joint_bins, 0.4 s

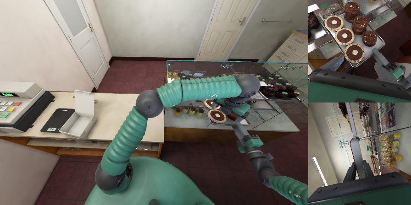R joints 72 40 37 130 110 55 96, 557 -299 1147, 91 39 -14, -13 -5 -99, 25. L joints -9 45 65 62 131 -74 38, 527 -193 1241, 29 -23 -93, -43 -90 8, 110. Torso joints 730. Base. Head 25 52. Camera 105 27 1711, 56 26 -79, 42 -91 0

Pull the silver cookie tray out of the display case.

146 117 122 141 108 140 136 0 121 139 124 128 123 135 129 255 128 128 128 128 128 128
